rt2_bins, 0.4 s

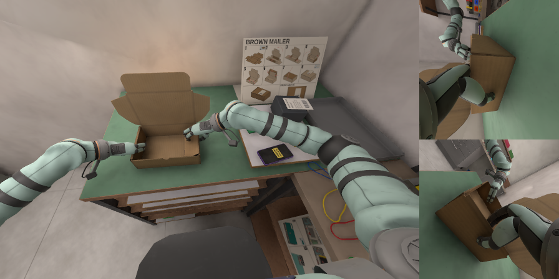R 493 -11 58, 24 25 -94, 1 96 26, 33, tips 14 17 103, 18 62 104, 3 64 104. L 496 209 29, 60 -17 -78, 6 98 -17, 4, tips 7 -33 102, 17 -49 104, 3 -51 104. Base. Head -8 44. Camera 155 -12 503, 59 -10 -80, -14 -99 2

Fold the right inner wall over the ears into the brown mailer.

0 130 125 120 115 82 126 189 128 132 128 128 124 128 128 126 128 128 128 128 128 128 128 253 128 128 128 128 128 128 128 128 128 128 128 128 128 128
